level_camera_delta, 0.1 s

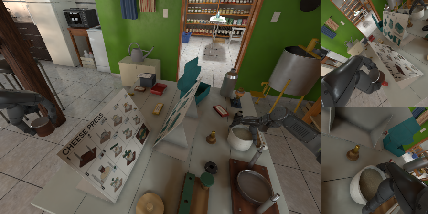R 434 597 527, 0 100 1, -53 -1 85, 96, tips 14 -22 119, 22 116 119, 4 109 124, -12 109 121, -28 105 101. L -343 305 304, 0 100 0, -41 0 -91, 37, tips 15 -21 125, 24 -73 125, 6 -73 125, -10 -43 56, -22 -42 51. Base. Camera 664, 0 62 79, 100 0 0

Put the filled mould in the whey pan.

R500502499500500500500t502503500i499495501m500504496r500501499l500502499 L500500500500500500485t501484497i499509498m500506499r500501500l501500500 B500500500
